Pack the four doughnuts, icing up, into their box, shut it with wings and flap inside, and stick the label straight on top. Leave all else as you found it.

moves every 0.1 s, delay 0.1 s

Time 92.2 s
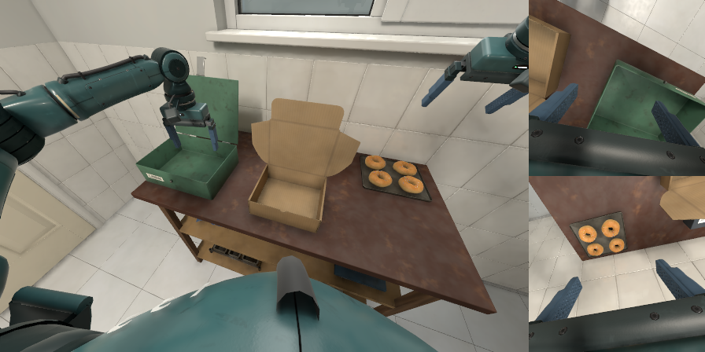C544 R606539347514588545405500530110e623505257 L447578362500600500401500512110e399533303 E507544

B519464573
R500500500 B518465571
B517467569
B515470564
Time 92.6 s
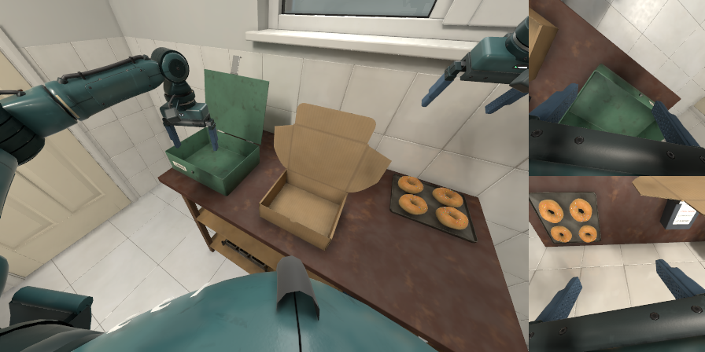C545 R606539347514588545405500530110e623505256 L447578362500600500401500512110e399533303 E507544

B514472558
B512476549
B509481539
B507486529
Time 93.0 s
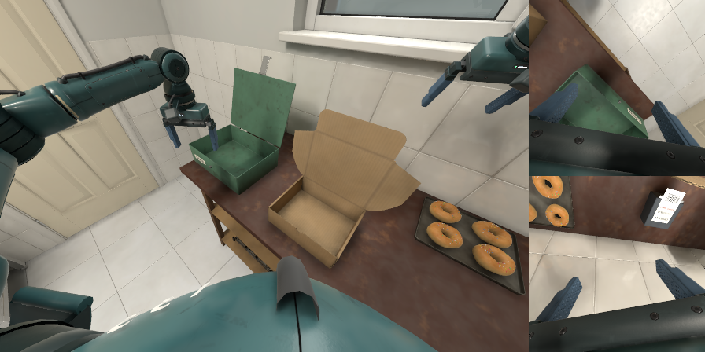C545 R606539347514588545405500530110e622505252 L447578362500600500401500512110e399533305 E507544

B504491519
B502496508
hold
hold
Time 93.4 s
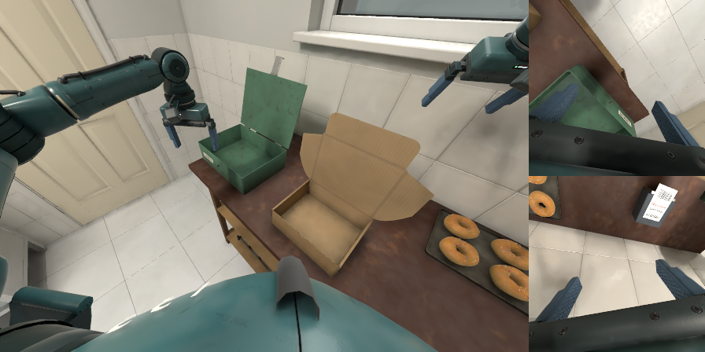C545 R606539347514588545405500530110e622505252 L447578362500600500401500512110e399533305 E507544

hold
hold
hold
E492500
E469501
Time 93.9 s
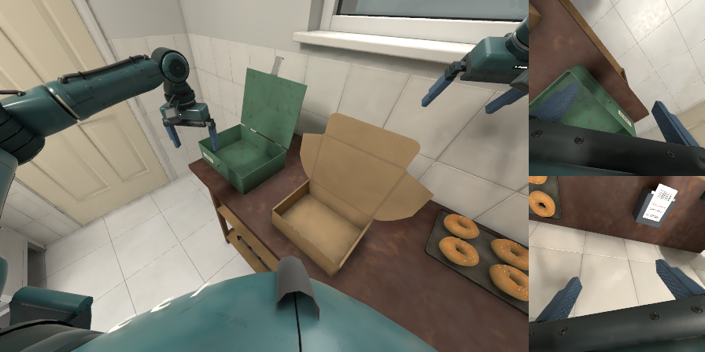C544 R606538347514588545405500530110e622505252 L447578362500600500401500512110e399533305 E507544

E442502
E425502
E429502
E452501
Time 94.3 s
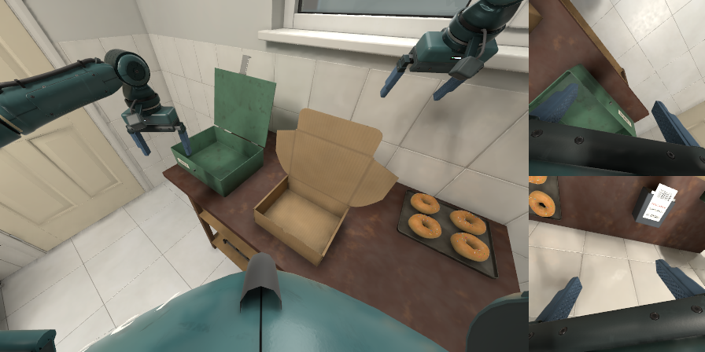C545 R577538368503588547400500507110e614504280 L418578346500600500401500489110e384533281 E494545

hold
hold
hold
hold
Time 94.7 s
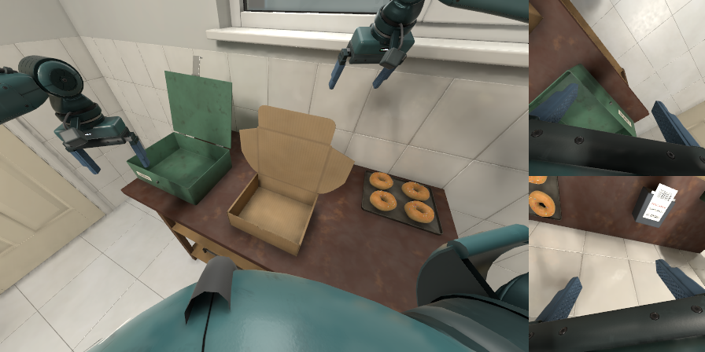C545 R559538377498588547400500495110e607504293 L405577336500600500403500477110e379532266 E487545

hold
hold
R509512496498505500500
R520526491496511500497
R528537487495515500500
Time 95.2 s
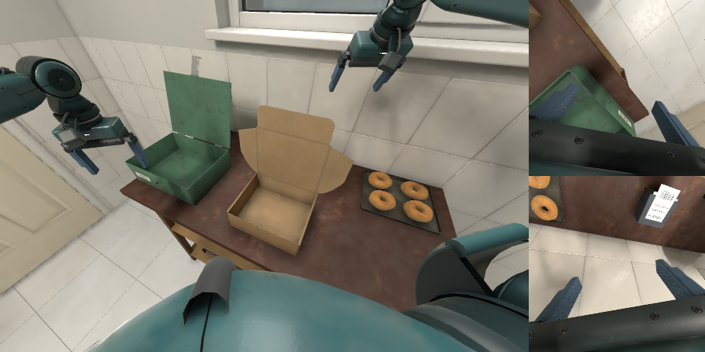C545 R563544375501590544400500503107e609507293 L404578335500600500403500477110e379532266 E487545

R532541485495517500500e517523493
R533543485495518501500
R533544485495518501500
R532544485496518501500e515526490
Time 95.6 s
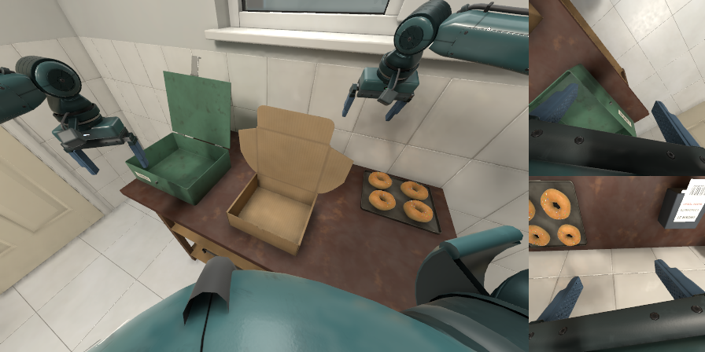C545 R575559370509592537403500525107e614514290 L404578335500600500403500477110e379532266 E487545

R532543485496519501500
R532543485497519501500
R532543485497518501500
R531543485497518502500
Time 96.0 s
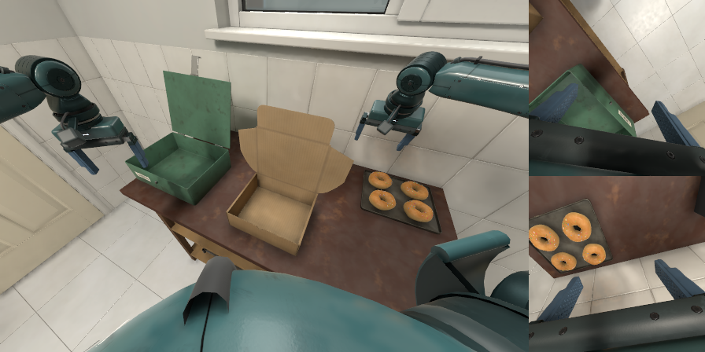C545 R590580363517594528415500553107e621526284 L404577335500600500403500477110e379532266 E487545

R531544485497518502500
R530545484497518502500e508518489
R528545485497519503500e506517492
R526546485497519503500e504513494
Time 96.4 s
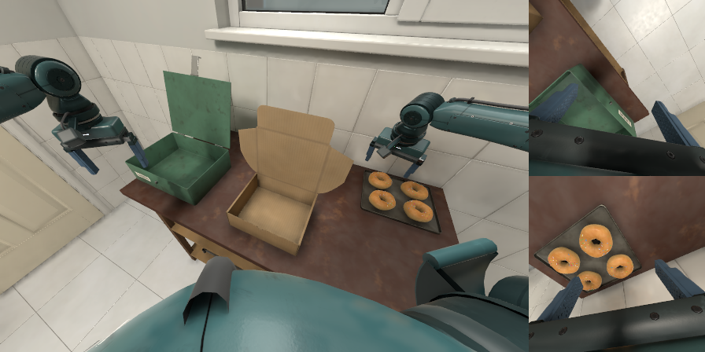C545 R603600356520596518433500574107e624533280 L404577335500600500403500477110e379532266 E487545

R523544486497518503500e502508497
R517536488498514503500
R512526491499510503500
R506515495499505502500
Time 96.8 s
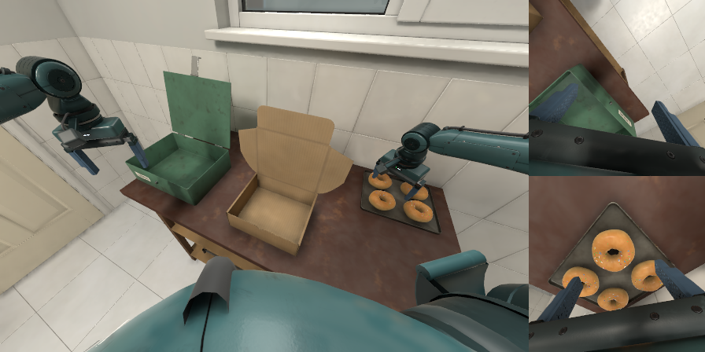C545 R611616351519598511450500587107e625536279 L404578335500600500403500477110e379533266 E487545

hold
R499500500500500500500
R500499500
R500501500
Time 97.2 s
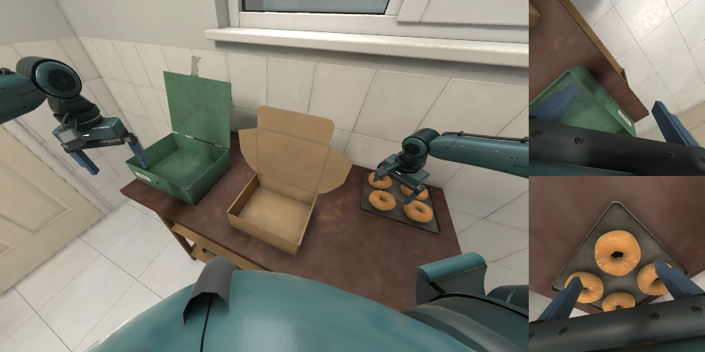C545 R611617351518598510452500588107e625537279 L404578335500600500403500477110e379533266 E487545

R500512501
R500524502
R500531502
R500530501
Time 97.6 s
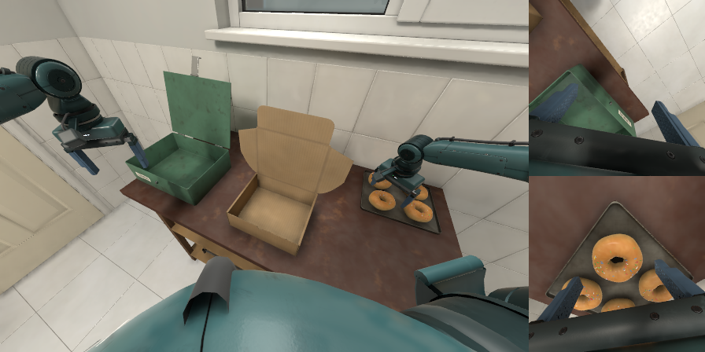C545 R611624351518598510452500588107e624537281 L404578335500600500403500477110e379533266 E487545

R500525500e495509507
R500518500
R500510500
hold
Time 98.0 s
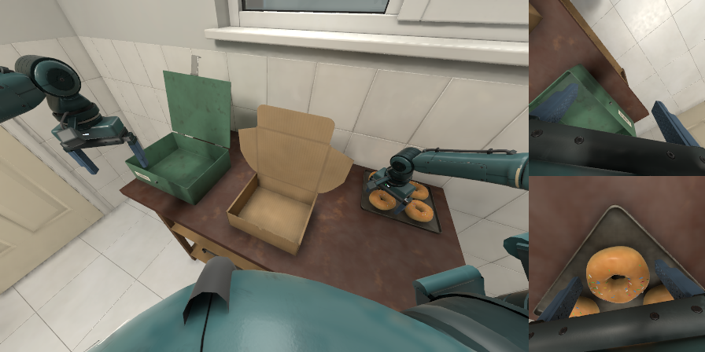C545 R611633352518598510452500588107e621540285 L404577335500600500403500477110e379532266 E487545

hold
R500500500500500500470
hold
hold
hold
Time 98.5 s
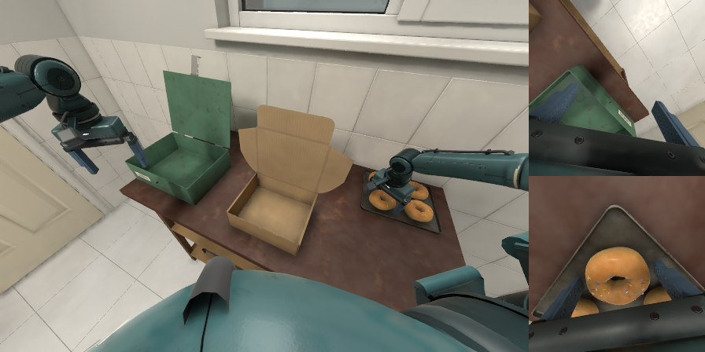C545 R611633352518598510452500588098e621540285 L404577335500600500403500477110e379532266 E487545

hold
hold
hold
hold
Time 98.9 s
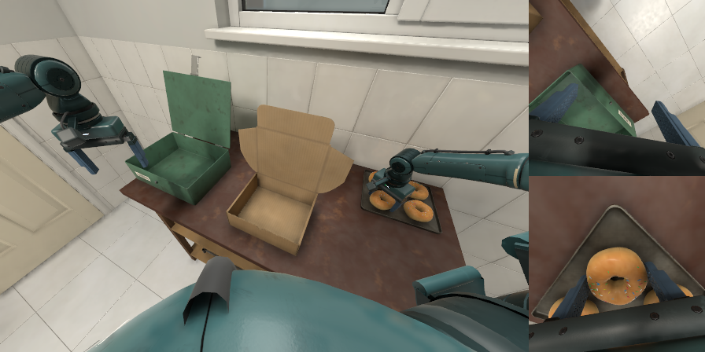C545 R611633352518598510452500588079e621540285 L404577335500600500403500477110e379532266 E487545

hold
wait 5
R500485499
R498470498
R491461490500498500500
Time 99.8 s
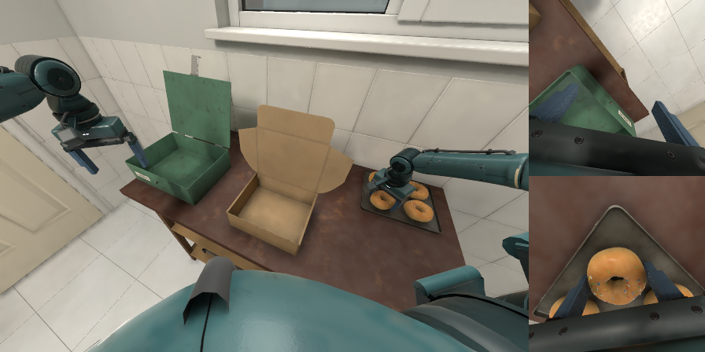C545 R611629351518598510452500588077e623539282 L404577335500600500403500477110e379532266 E487545

R483463480500496500500
R474473470500493500500
R468486462500492500500
R464496458500491500500
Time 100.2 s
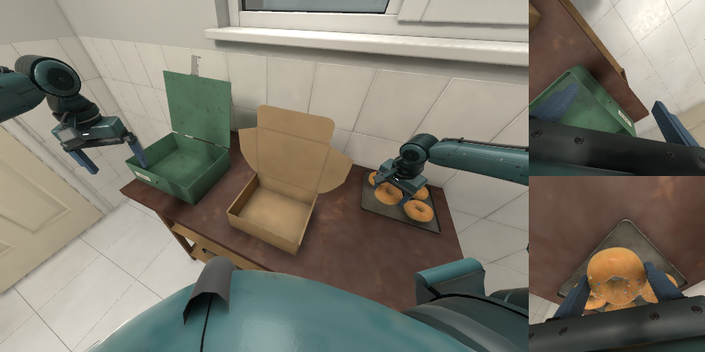C545 R604617344518598511447500585077e627538274 L404577335500600500403500477110e379532266 E487545

R462501459500491500500
R460502461499491500500
R457500465499492500500
R453497472499493500500
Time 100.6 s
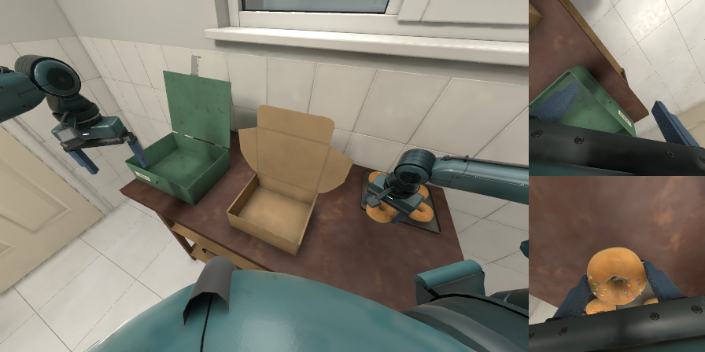C545 R588616327516598514436500577077e629539267 L404577335500600500403500477110e379532266 E487545

R449494481500494501500
R447492494500494501500e481493547
R447491504499494500500e473491556
R446491511499494500500e465490557
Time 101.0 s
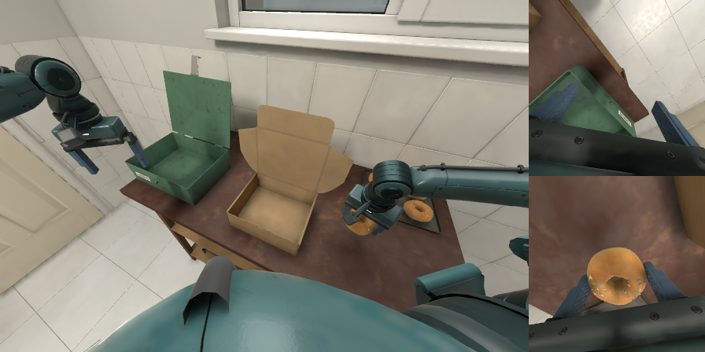C545 R567614318515598515429500570077e624539280 L404577335500600500403500477110e379532266 E487545

R447492514500494500500
R449492519500494500500
R449493522500493501500
R450496525500493501500
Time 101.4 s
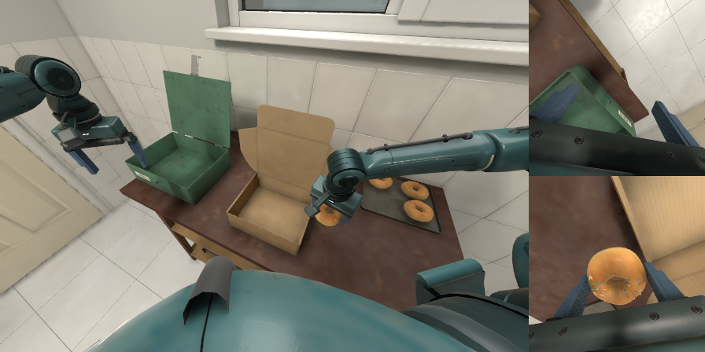C545 R544610324514598516423501564077e608535303 L404577335500600500403500477110e379532266 E487545

R451499527500493501500e455497530
R452501529500493500500e455499526
R453502531500492500500e454500522
R454503531500492501500
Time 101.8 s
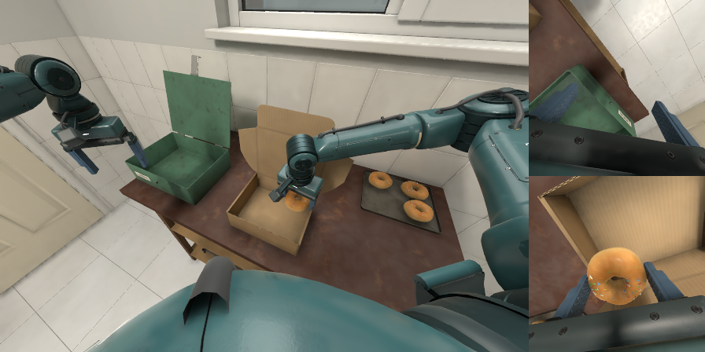C545 R521609337512598517416501554077e583534319 L404577335500600500403500477110e379532266 E487545

R456504532501492501500
R464504527501494501500
R474503521500495500500
R487502512
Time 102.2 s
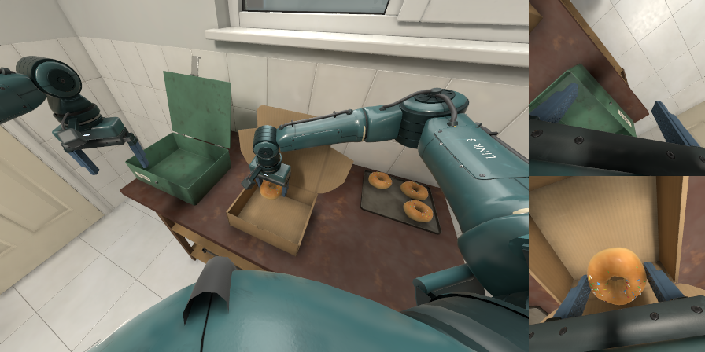C545 R505611348510598518411500546077e570536323 L404578335500600500403500477110e379532266 E487545

hold
hold
R501500500501500501500
hold
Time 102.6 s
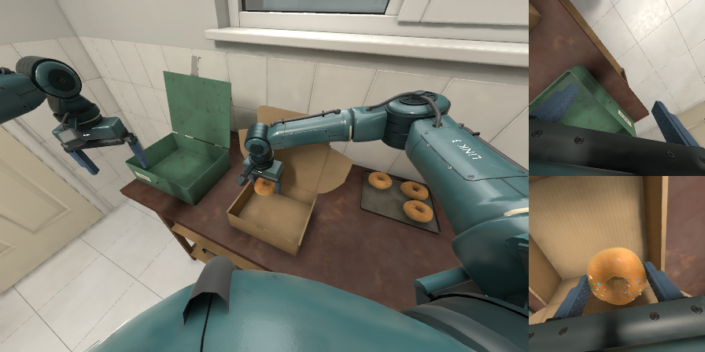C545 R501611351510598518410501544077e566537323 L404578335500600500403500477110e379532266 E487545

hold
R500513503
R500527507
R501536508e490516501
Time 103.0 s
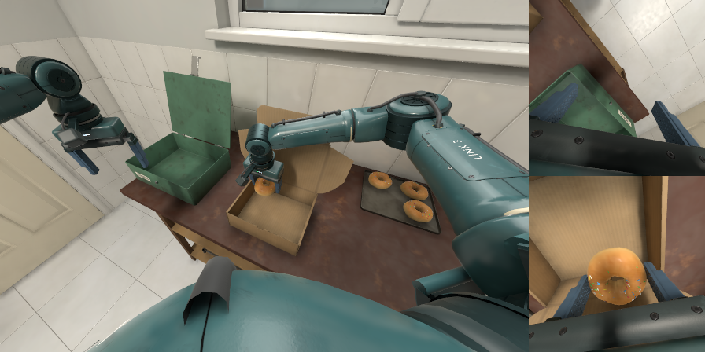C545 R501613352509598519410499544077e566538323 L404578335500600500403500477110e379533266 E487545

R501536508
R501533505
R501528502
R501521501
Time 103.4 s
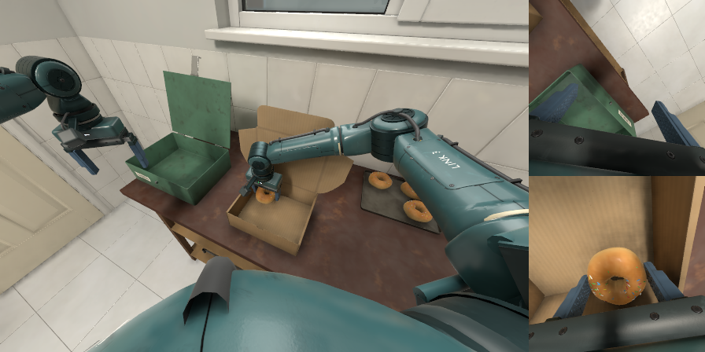C545 R502628355509598519410500544077e563546323 L404577335500600500403500477110e379532266 E487545

R500514501500500500515
R500507500
hold
hold
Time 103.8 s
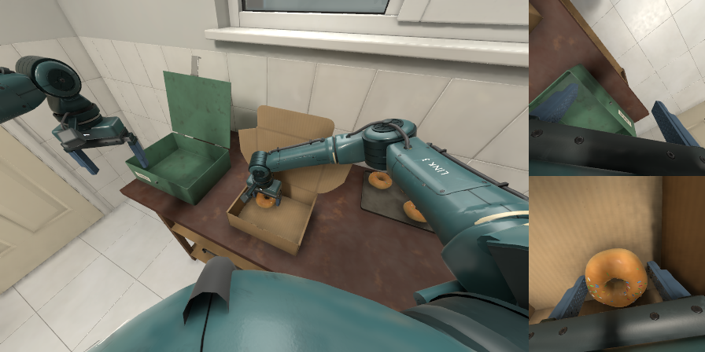C545 R502635355509598519410500544092e562550323 L404577335500600500403500477110e379532266 E487545

hold
hold
R499484500
R500467500
R500454500e508474502
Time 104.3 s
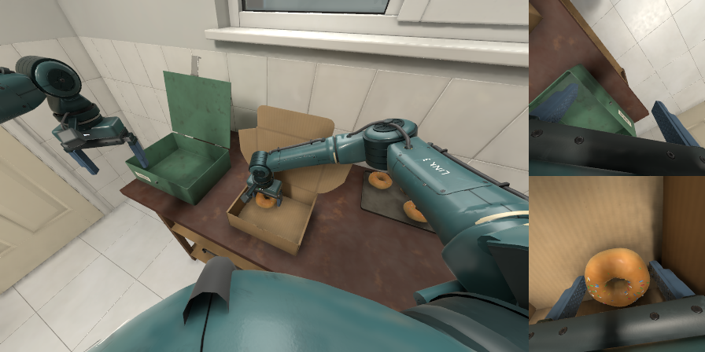C545 R502630355509598519410500544092e563547323 L404578335500600500403500477110e379532266 E487545

R503451496e510470501
R511458484500502500500
R521470469500505500507
R528482459500507499500
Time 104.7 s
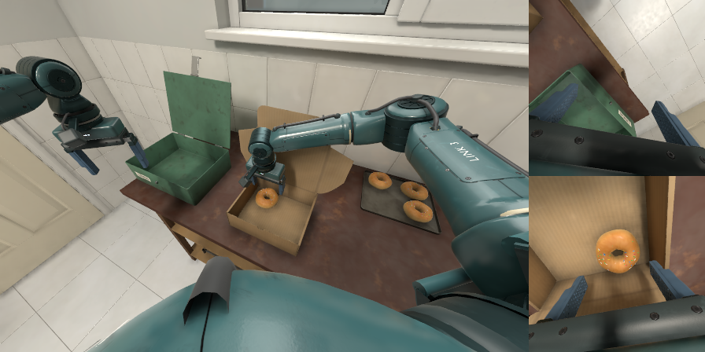C545 R504614352509598519411499545092e568538323 L404578335500600500403500477110e379533266 E487545

R530489456499507499510
R532495455499507500500e531493489
R534497456500507500500
R537499458500507500500
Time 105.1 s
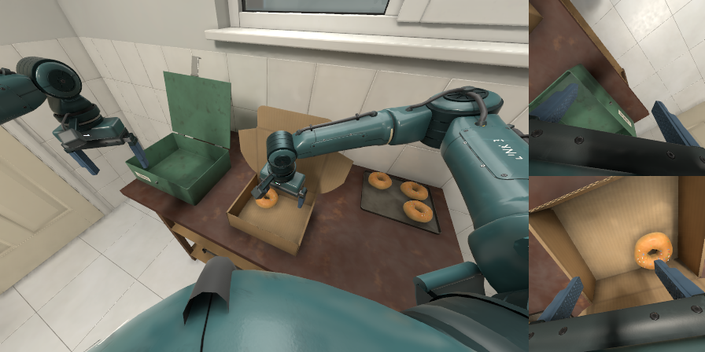C545 R518609332511598518416499554106e586534317 L404579335500600500403500477110e379533266 E487545

R540501461499508499500
R545501468499509499500
R549502475499508500500
R552503484499508500500
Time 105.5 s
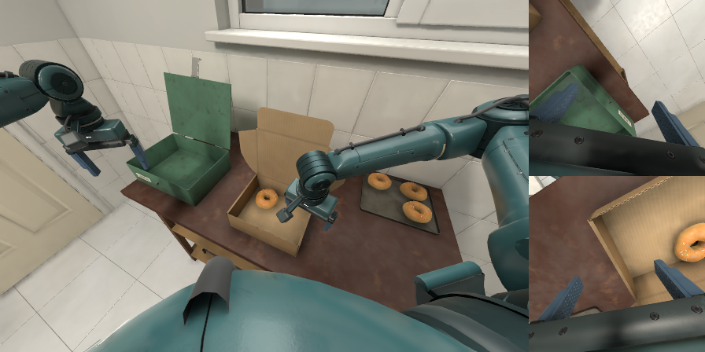C545 R533609318513598517422500563106e598535310 L404579335500600500403500477110e379533266 E487545

R553505491499508499500
R554505499500508499500
R554506506500508499500
R553506511500507500500
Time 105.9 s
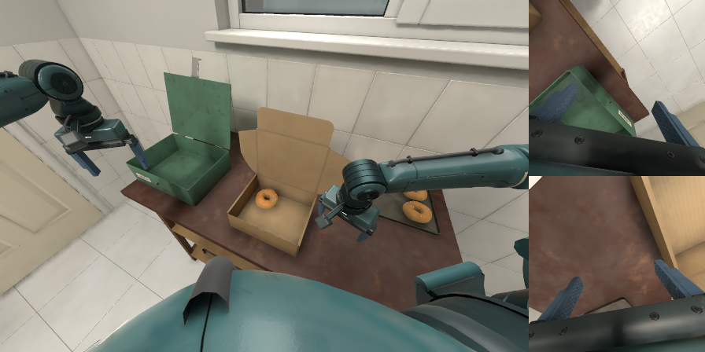C545 R559611314515598515431500572106e622538284 L404579335500600500403500477110e379533266 E487545

R552506513500507500500
R552506517500507499500e515507460
R551506519500506499500e510507469
R550506521500506500500e506505475
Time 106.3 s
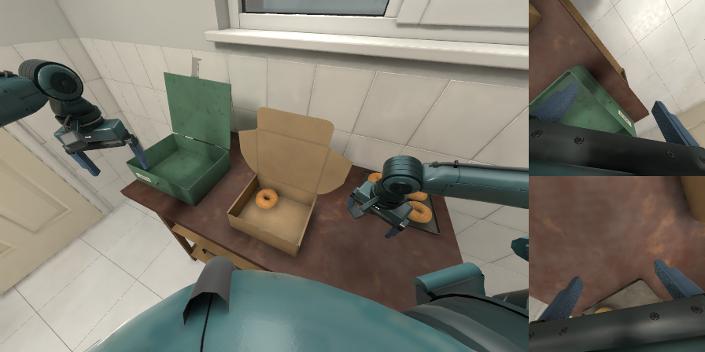C545 R578613320516598513438500578106e628539270 L404578335500600500403500477110e379533266 E487545

R550505521500506500500e503502482
R550506520500506499500e502502487
R551506520501506499500
R551506519501507500500
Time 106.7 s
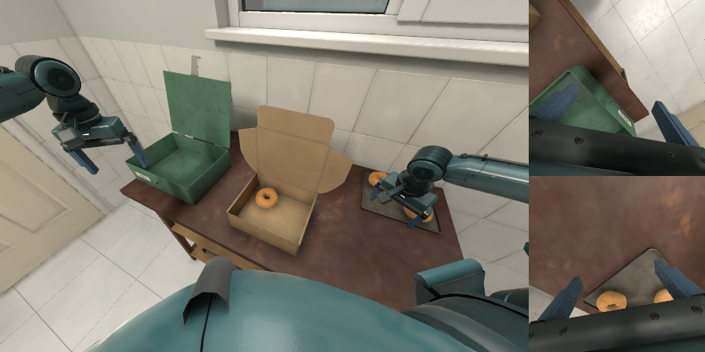C545 R603615329517598511446500584106e630540261 L404577335500600500403500477110e379532266 E487545

R551505518500507500500
R552504516500507499500
R550502514500507499500
R542501511500506500500
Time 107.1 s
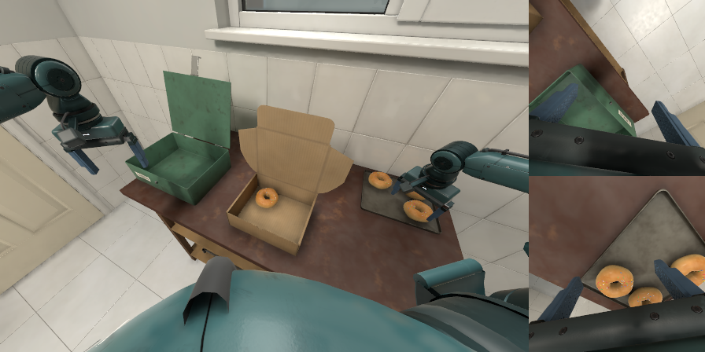C545 R625617336518598509455500589106e630539262 L404577335500600500403500477110e379532266 E487545

R531501508501504500500
R517500504
R506500501500501499500
hold
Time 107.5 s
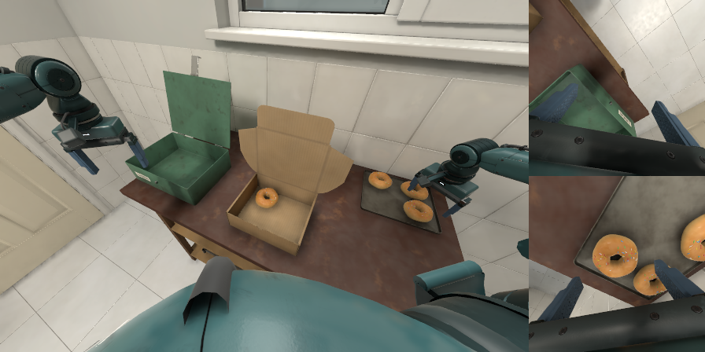C545 R636617339518598509459500591106e630539263 L404577335500600500403500477110e379532266 E487545

hold
R502512501
R505524501
R505531500
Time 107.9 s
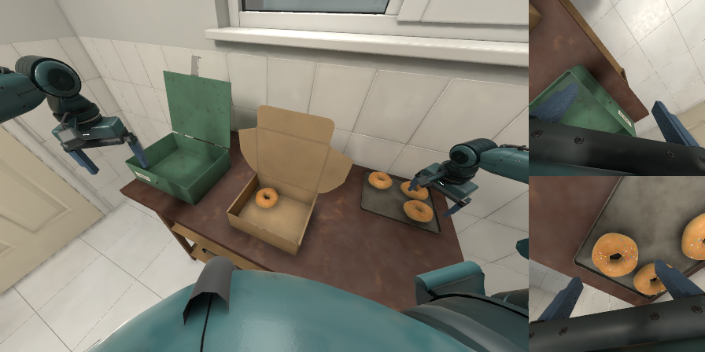C545 R637620339519598508460500591106e630539265 L404577335500600500403500477110e379532266 E487545

R503531500
R500527500
R500520500
R500510500
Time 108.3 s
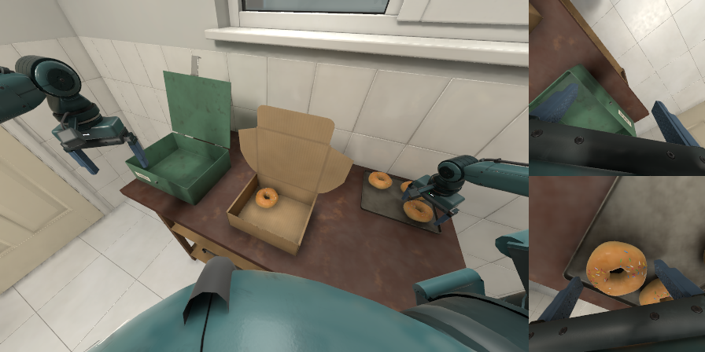C545 R638632339519598508460500591106e628540271 L404577335500600500403500477110e379532266 E487545

hold
hold
R500500500500500500471
R500500500
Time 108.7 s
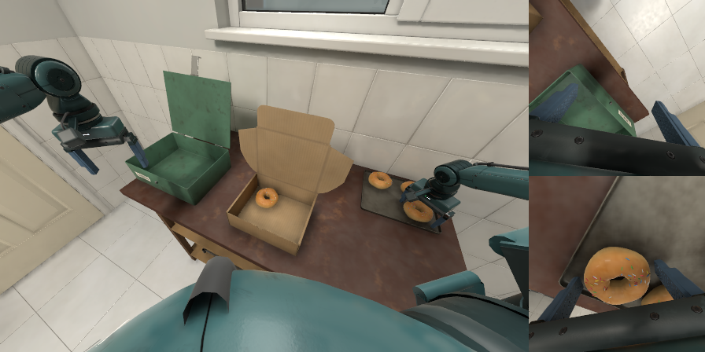C545 R638634339519598508460500591106e628540271 L404577335500600500403500477110e379532266 E487545

hold
hold
hold
hold
